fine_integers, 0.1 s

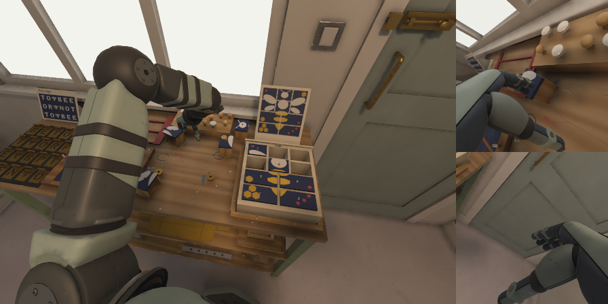R 429 -357 262, 0 0 -100, 100 0 0, 81, tips 13 -10 103, 18 89 104, 3 90 105, -11 90 102. L 554 404 115, -1 1 -100, -31 -95 0, 79, tips 13 7 104, 20 -85 105, 5 -85 105, -8 -34 55. Base. Head 26 49. Camera 125 34 629, 59 29 -75, 44 -90 0
42943,-35674,26185,-22206,-22202,9,8060,1252,-1033,10330,1776,8897,10428,330,8961,10529,-1056,8988,10218,55392,40428,11531,-30982,4952,155,7864,1253,655,10445,2041,-8487,10547,519,-8452,10495,-824,-3393,5507,0,0,0,4502,8506

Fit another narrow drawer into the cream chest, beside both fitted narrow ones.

42957,-35668,26179,-22209,-22205,4,8060,1251,-1032,10330,1776,8896,10428,329,8961,10529,-1056,8988,10219,56238,45679,11509,-31201,2803,176,7810,1258,652,10459,2035,-8482,10549,518,-8458,10490,-824,-3409,5441,-1,2,0,4499,8505
